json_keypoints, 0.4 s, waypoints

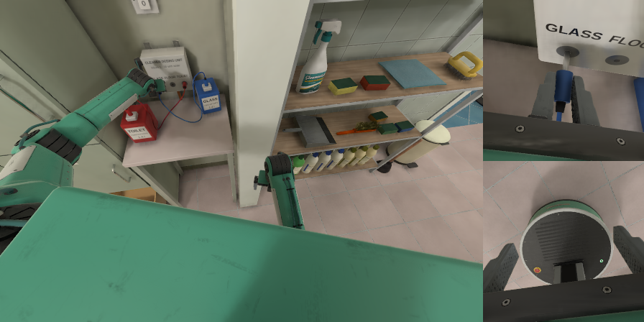R 420 -55 880, 0 0 -100, 0 -100 0, 110. L 789 557 1028, 67 24 -70, 34 -94 0, 18. Base. Camera 122 15 1576, 51 9 -85, 18 -98 0
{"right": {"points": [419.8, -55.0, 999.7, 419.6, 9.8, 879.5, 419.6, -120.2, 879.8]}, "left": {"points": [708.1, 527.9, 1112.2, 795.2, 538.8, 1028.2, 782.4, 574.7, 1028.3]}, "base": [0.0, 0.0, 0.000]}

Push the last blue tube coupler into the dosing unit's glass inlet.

{"right": {"points": [419.7, -55.1, 999.6, 419.5, 9.8, 879.5, 419.5, -120.2, 879.7]}, "left": {"points": [719.9, 531.5, 1110.8, 803.8, 552.2, 1026.9, 796.9, 571.0, 1026.9]}, "base": [0.2, 0.3, 0.000]}
